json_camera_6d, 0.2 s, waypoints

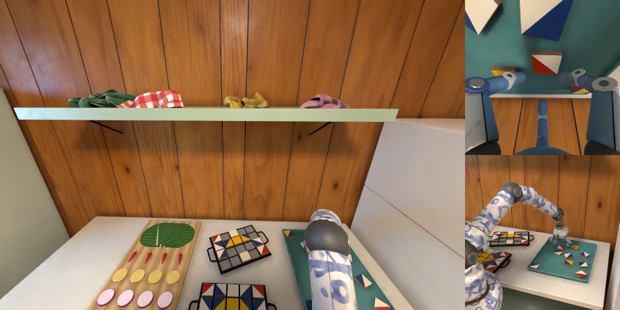R 408 444 864, 8 68 72, -81 -37 45, 60, tips 0 -38 139, 33 19 139, -33 19 139. Base. Camera 769, 0 -94 -35
{"arm": {"position": [0.408, 0.444, 0.864], "rotation": [-0.574, 0.627, -0.526, -0.814, -0.371, 0.446], "gripper": 0.060, "thumb": [0.000, -0.038, 0.139], "index": [0.033, 0.019, 0.139], "middle": [-0.033, 0.019, 0.139]}, "base": [0.000, 0.000, 0.000]}

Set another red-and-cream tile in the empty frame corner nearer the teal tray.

{"arm": {"position": [0.404, 0.452, 0.865], "rotation": [-0.574, 0.627, -0.526, -0.814, -0.371, 0.446], "gripper": 0.060, "thumb": [0.000, -0.038, 0.139], "index": [0.033, 0.019, 0.139], "middle": [-0.033, 0.019, 0.139]}, "base": [0.000, 0.000, 0.000]}
